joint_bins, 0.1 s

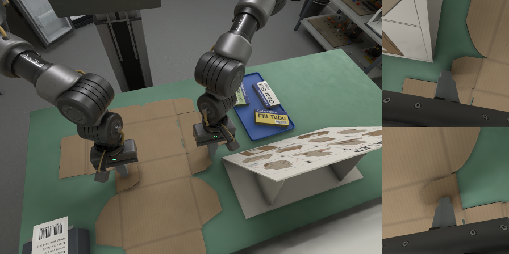R joints 90 -2 -111 58 -66 0 -28, 649 -47 21, 21 -1 -98, -1 -100 1, 0. L joints 95 21 -117 75 -61 0 -35, 651 229 35, 21 1 -98, 0 -100 -1, 0. Torso joints 743. Base. Camera 872 77 629, -47 16 -87, 25 97 4

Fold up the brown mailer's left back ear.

128 128 128 128 128 128 128 0 130 127 130 129 125 129 130 0 128 128 128 128
